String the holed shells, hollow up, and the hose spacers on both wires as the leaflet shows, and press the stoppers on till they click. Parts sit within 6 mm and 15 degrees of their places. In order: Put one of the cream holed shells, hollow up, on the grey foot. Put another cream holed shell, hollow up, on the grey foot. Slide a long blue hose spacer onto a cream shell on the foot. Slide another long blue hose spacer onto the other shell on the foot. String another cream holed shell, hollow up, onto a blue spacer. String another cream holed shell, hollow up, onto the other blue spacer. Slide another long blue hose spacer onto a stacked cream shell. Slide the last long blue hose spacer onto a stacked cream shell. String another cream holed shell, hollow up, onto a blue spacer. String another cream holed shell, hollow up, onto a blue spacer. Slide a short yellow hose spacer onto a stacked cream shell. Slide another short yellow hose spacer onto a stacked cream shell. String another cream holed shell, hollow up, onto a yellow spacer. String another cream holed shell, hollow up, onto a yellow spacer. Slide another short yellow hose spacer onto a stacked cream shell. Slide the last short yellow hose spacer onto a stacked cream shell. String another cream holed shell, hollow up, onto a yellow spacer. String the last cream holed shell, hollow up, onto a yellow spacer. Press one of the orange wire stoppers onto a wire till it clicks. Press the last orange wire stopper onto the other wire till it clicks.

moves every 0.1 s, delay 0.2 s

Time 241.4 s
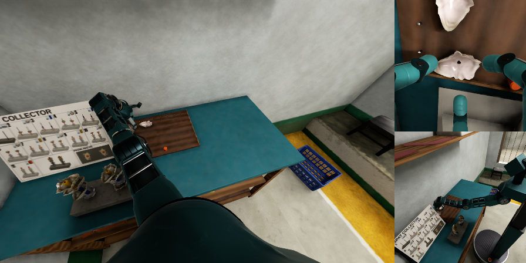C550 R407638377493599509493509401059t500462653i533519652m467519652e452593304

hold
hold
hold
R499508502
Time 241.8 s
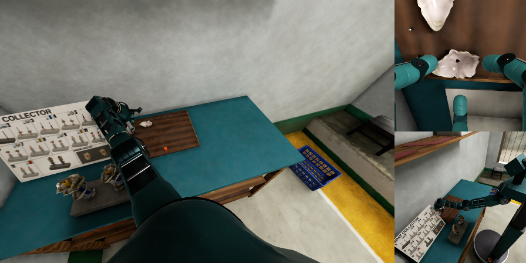C550 R407639376490599513473510404059t500462653i533519652m467519652e451593303

R497517503t500501500
R498520502t500504499i495497499m505497499
R499518501t500502500i499499500m501499500
R500513500
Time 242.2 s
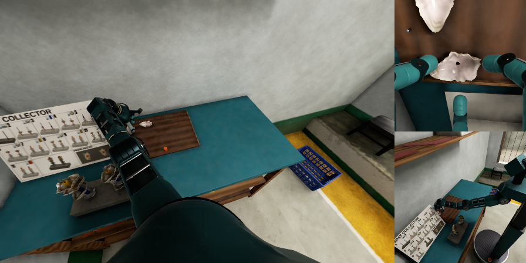C550 R406643376491599512473509404059t500462653i533519652m467519652e450592303

R500508500t500499500
R500504500
hold
hold
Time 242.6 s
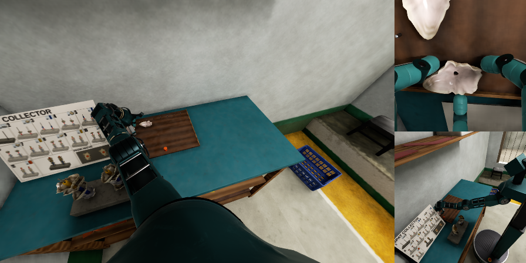C550 R406649377491599512473510404055t500464652i531518652m469518652e450592303

R500500500t500502500i498499500m502499500
Rt500504500i496498500m504498500
Rt500504500
Rt500504500i496498500m504498500
Rt500504500i496498500m504498500
Rt500504500i496498500m504498500
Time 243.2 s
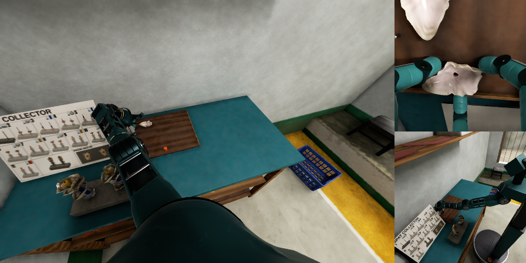C550 R406649377491599513473510404049t500467652i528516652m472516652e450591303

Rt500499500i496498500m499500500
R500497500i499499500
R500493500t500504499i496498499m506497498
R500486500t500509498i492496497m511494497
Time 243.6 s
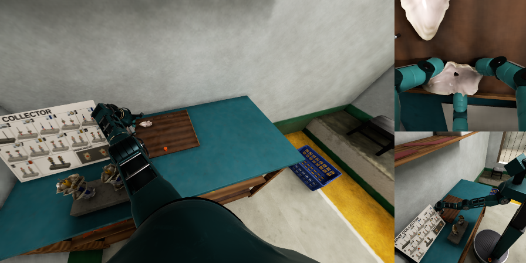C550 R406649377491599513473510404044t500469653i525514653m473516653e450591303

R500481500m510494497
R500477500i492496497
R500476500
R501485500
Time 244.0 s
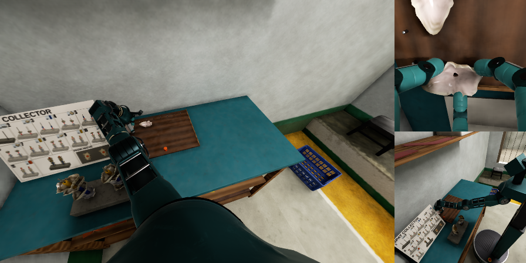C550 R406645377491599513473510404041t500470652i523514652m474515652e450591303

hold
hold
R500500500
hold
